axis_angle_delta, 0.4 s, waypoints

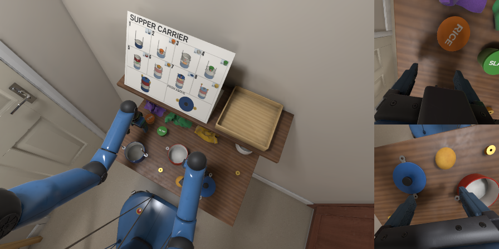R 448 -107 118, 0 0 -100, 0 100 0, 94. L 534 291 54, 0 0 -100, 0 -100 0, 81. Base. Camera 293 -133 1037, 36 17 -92, 47 -88 2

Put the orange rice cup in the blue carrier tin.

right position: 0.0 0.0 0.0
left position: 4.5 -1.4 -2.4; rotation: 0.67 -0.74 -0.02 0.4
base: 0.0 0.0 0.0
